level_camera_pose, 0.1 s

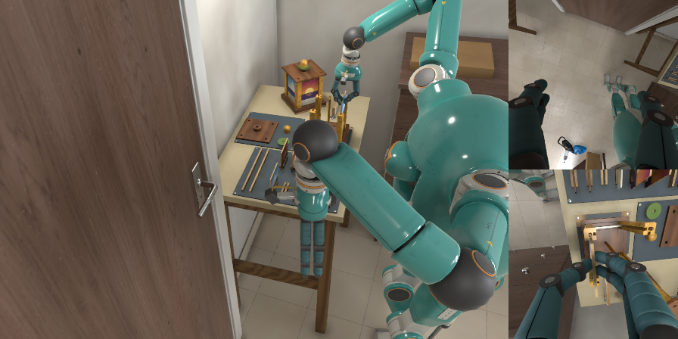R 267 926 1402, -7 100 1, -94 -7 32, 0, tips 0 -8 145, 12 8 147, -12 8 146. L 70 694 582, 0 100 1, 7 -1 100, 126, tips 0 75 145, 12 -74 147, -12 -74 147. Base. Camera 1111, -4 66 75, 100 5 0
R567731600493600501406493532000t500500500i500500500m500500500 L518673395500600501507499600126t500500500i500500500m500500500 B500500500

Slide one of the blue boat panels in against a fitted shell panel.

R567739600493600501406493532000t500512494i500489495m500491496
